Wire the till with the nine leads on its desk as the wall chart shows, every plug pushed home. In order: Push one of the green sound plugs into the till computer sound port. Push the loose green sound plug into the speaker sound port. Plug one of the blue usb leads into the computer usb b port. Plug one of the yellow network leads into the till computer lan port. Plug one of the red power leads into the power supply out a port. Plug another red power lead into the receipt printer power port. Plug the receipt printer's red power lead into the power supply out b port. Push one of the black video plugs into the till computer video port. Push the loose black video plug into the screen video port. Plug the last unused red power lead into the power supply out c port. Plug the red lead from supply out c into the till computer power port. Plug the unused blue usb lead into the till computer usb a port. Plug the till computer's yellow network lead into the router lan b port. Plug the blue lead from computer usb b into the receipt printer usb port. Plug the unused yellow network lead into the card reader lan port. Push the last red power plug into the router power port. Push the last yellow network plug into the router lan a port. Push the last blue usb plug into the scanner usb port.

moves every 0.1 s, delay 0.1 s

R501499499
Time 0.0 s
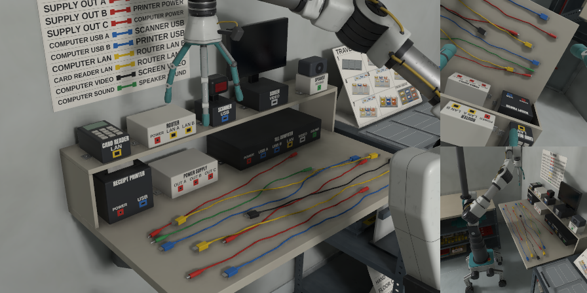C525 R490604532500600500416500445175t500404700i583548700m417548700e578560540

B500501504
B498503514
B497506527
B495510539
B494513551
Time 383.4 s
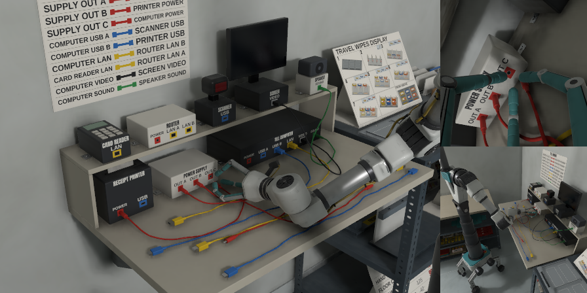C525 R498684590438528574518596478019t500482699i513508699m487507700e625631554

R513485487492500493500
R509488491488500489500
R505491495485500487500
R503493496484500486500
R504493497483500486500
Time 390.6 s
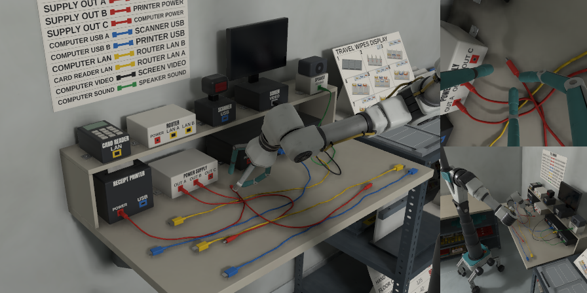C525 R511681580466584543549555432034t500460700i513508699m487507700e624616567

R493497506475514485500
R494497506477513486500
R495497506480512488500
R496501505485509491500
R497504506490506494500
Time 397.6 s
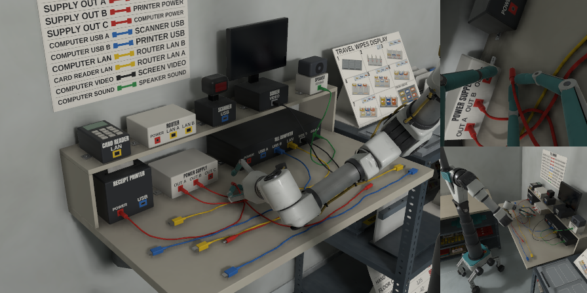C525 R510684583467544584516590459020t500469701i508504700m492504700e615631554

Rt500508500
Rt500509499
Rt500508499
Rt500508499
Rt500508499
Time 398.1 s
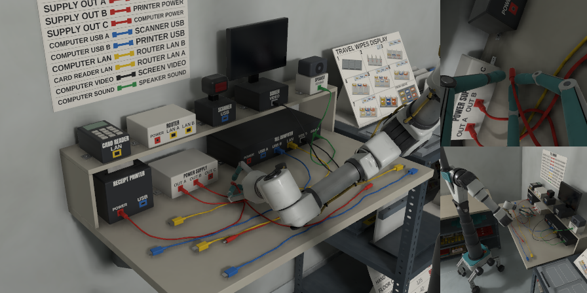C525 R510684583467544584516590459011t500481700i508504700m492504700e615631554

Rt500507500
Rt500504500
hold
Rt500503500i498499500m502499500
hold
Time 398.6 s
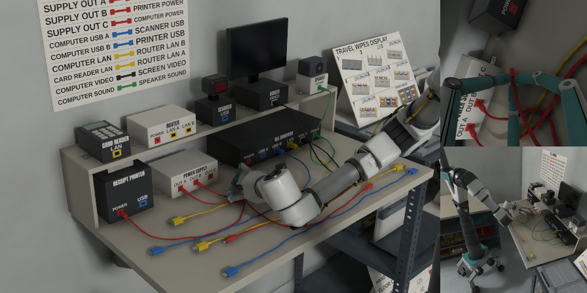C525 R510684583467544584516590459006t500489700i507504700m493504700e615631554

Rt500502500
Rt500502499i497499499m503499499
Rt500503499i495498499m505498499
Rt500503498i494498498m506497498
Rt500504498i493497498m507496498
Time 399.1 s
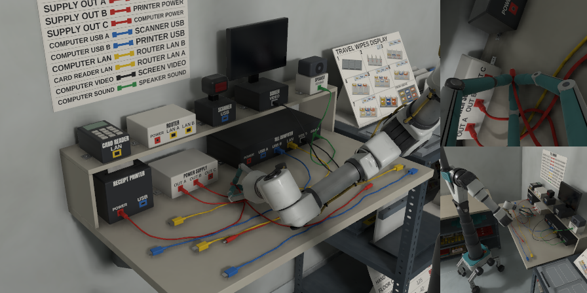C525 R510684583467544584516590459003t500491700i506504700m494504700e615631554

Ri493496497m507495497
Ri492496497m508495497
hold
hold
R501491497
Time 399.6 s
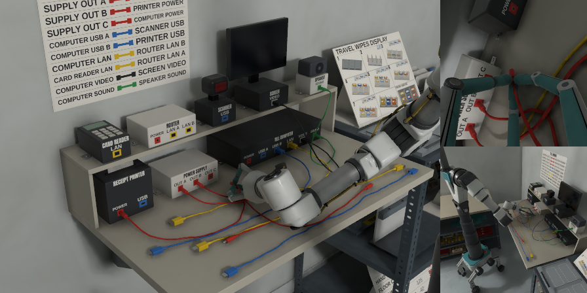C525 R510684583467544584516590459003t500491699i506503700m494503700e615631554

R502483495
R505478489
R507479484
R508483482
R507488484
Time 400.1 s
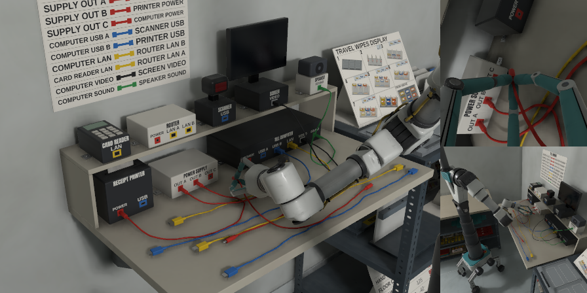C525 R512677578467544583516590459003t500491699i506503700m494503700e616631555

R504493489
hold
hold
hold
R500499500502497501500
R499500501504493502500
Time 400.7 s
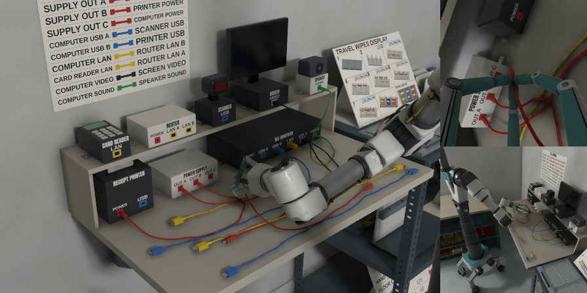C525 R512676576467544584516590459003t500491699i506503700m494503700e616631554

R498501504506488504500
R497501505507484505500
R496502506508483506500
R496502505508482506500
R496502505507483506500
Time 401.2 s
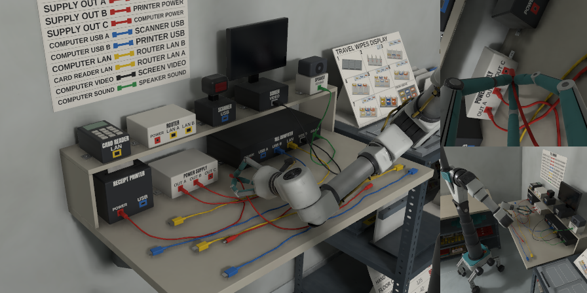C525 R510676578449533579517594471003t500491699i506503700m494503700e624625560

R497501504506485505500
R498501503505488504500
R498500502504491503500
R499500501
R500499500501497501500
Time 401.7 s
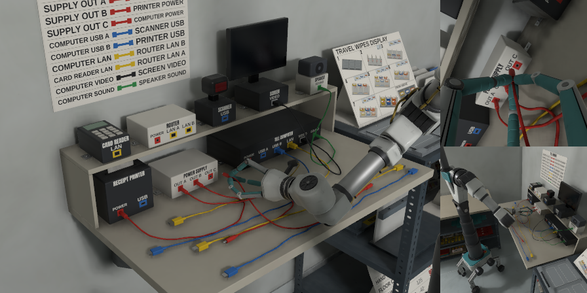C525 R507676579432523570515597482003t500491699i506503700m494503700e628620564

hold
hold
hold
Re496495505
Re488488510
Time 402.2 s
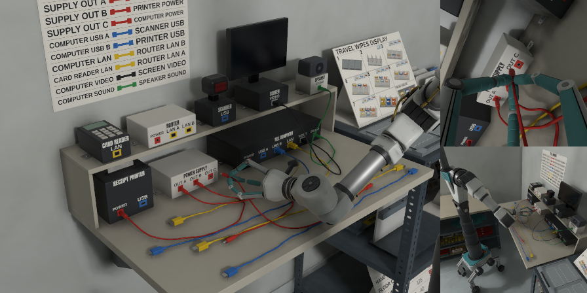C525 R507676579431523569515597483003t500491699i506503700m494503700e629620564

R500498499e482482514
Re479479515
Re479479515
R501498499500500499500e478479513
Re478479512
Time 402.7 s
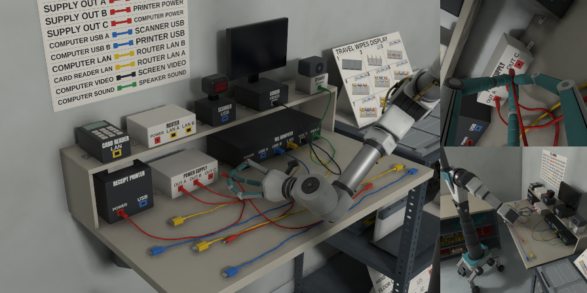C525 R507676579431522569515597483003t500491699i506503700m494503700e621613569

Re477479511
R500499499e477480509
Re476480508
Re475480507
Re474480506
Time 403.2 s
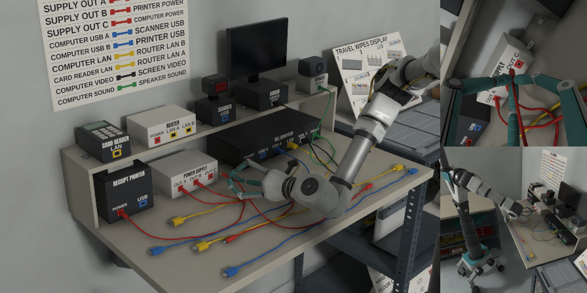C525 R507676579431523569515597483003t500491699i506503700m494503700e611604574

Re473480504
Re472479503
Re471479502
Re471480500
R501498499
